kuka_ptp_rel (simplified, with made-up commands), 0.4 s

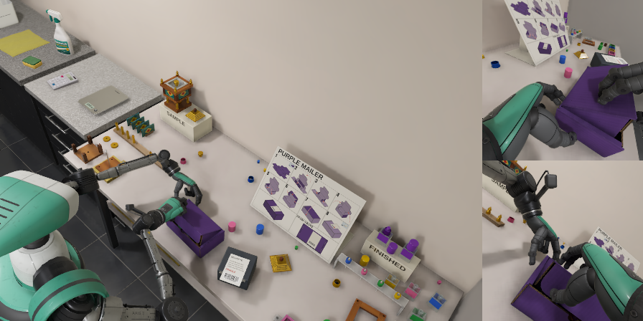R joints 59 26 -71 114 2 -73 66, 524 52 956, 44 13 -89, 86 22 46, 48, tips 15 14 125, 24 78 126, 6 77 126, -10 41 66, -22 39 60. L joints 62 25 -42 51 100 -74 -17, 597 101 906, -43 -57 -70, -80 60 1, 64, tips 15 -7 124, 24 -87 125, 6 -86 125, -10 -40 66, -22 -39 60. Torso joints 261. Base. Camera 48 -853 2267, 46 53 -71, 79 -62 5

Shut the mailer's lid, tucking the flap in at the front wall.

R: PTP_REL {A1 -0.32, A2 0.08, A3 -0.30, A4 0.03, A5 -0.96, A6 0.36, A7 0.36}
R: GRIP(34.3)
R: SET_thumb({thumb_x -0.1, thumb_y 3.2, thumb_z -0.7})
R: SET_index({index_x 0.1, index_y -2.0, index_z -1.0})
R: SET_middle({middle_x 0.0, middle_y -2.5, middle_z -1.0})
R: SET_ring({ring_x 0.0, ring_y -1.1, ring_z 0.3})
R: SET_little({little_x 0.8, little_y 0.0, little_z -1.0})
L: GRIP(63.6)
L: SET_index({index_x -0.2, index_y 1.2, index_z -0.1})
